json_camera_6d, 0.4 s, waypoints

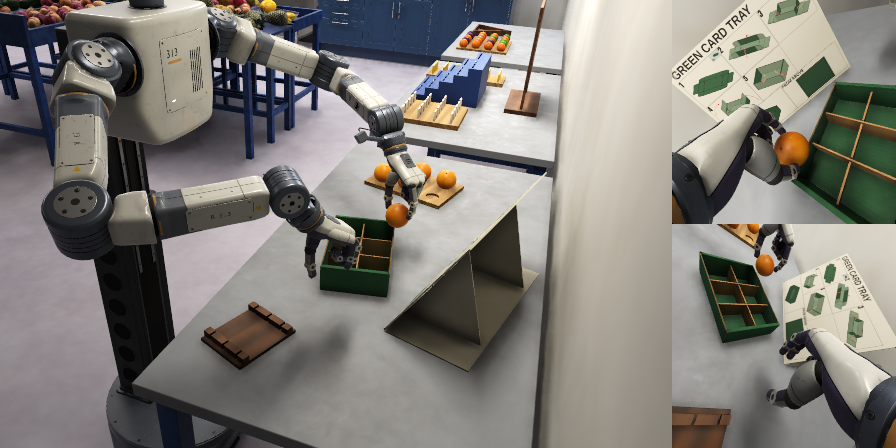R -13 83 1100, -4 87 50, 85 -23 47, 60, tips 15 9 124, 23 84 125, 6 84 125, -10 41 66, -22 39 60. L 157 -35 1368, -13 90 42, -68 -39 62, 34, tips 15 -12 124, 15 -78 125, 7 -45 63, -10 -42 56, -22 -42 51. Base. Camera 1624, 4 -87 -50
{"right": {"position": [-0.013, 0.083, 1.100], "rotation": [-0.527, -0.442, 0.726, 0.849, -0.233, 0.475], "gripper": 0.060, "thumb": [0.015, 0.009, 0.124], "index": [0.023, 0.084, 0.125], "middle": [0.006, 0.084, 0.125], "ring": [-0.010, 0.041, 0.066], "little": [-0.022, 0.039, 0.060]}, "left": {"position": [0.157, -0.035, 1.368], "rotation": [-0.719, 0.207, -0.663, -0.682, -0.390, 0.618], "gripper": 0.034, "thumb": [0.015, -0.012, 0.124], "index": [0.015, -0.078, 0.125], "middle": [0.007, -0.045, 0.063], "ring": [-0.010, -0.042, 0.056], "little": [-0.022, -0.042, 0.051]}, "base": [0.000, 0.000, 0.000]}

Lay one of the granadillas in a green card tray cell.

{"right": {"position": [-0.013, 0.083, 1.099], "rotation": [-0.527, -0.442, 0.726, 0.849, -0.233, 0.474], "gripper": 0.060, "thumb": [0.015, 0.009, 0.124], "index": [0.023, 0.084, 0.125], "middle": [0.006, 0.084, 0.125], "ring": [-0.010, 0.041, 0.065], "little": [-0.021, 0.039, 0.060]}, "left": {"position": [0.094, 0.035, 1.252], "rotation": [-0.779, 0.120, -0.616, -0.603, -0.414, 0.682], "gripper": 0.019, "thumb": [0.016, -0.026, 0.123], "index": [0.016, -0.065, 0.124], "middle": [0.007, -0.045, 0.063], "ring": [-0.010, -0.042, 0.056], "little": [-0.022, -0.042, 0.051]}, "base": [0.000, 0.000, 0.000]}
